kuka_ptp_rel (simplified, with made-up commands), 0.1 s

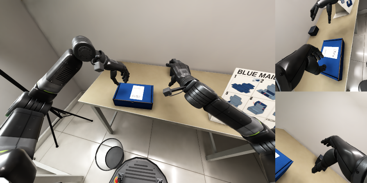R joints 59 43 -52 128 5 -67 60, 552 -114 1007, 68 15 -72, 70 15 69, 96, tips 15 -12 123, 21 102 125, 4 104 126, -13 103 123, -29 102 104. L joints 73 43 -44 108 80 -85 2, 488 142 986, 1 -1 -100, -60 80 -2, 26, tips 15 -27 124, 21 -68 125, 4 -67 125, -12 -68 122, -28 -70 110. Torso joints 227. Base. Head 6 41. Camera 128 10 1313, 67 8 -74, 11 -99 -1

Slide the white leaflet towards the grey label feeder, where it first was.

R: PTP_REL {A1 -0.55, A2 -0.31, A3 0.57, A4 -0.08, A5 0.00, A6 0.00, A7 -0.53}
R: SET_little({little_x -0.3, little_y 2.1, little_z -1.7})
L: PTP_REL {A1 -0.06, A2 -0.05, A3 -0.05, A4 -0.10, A5 -0.02, A6 0.03, A7 -0.04}
L: GRIP(26.5)
SET_torso({t1 1.5})
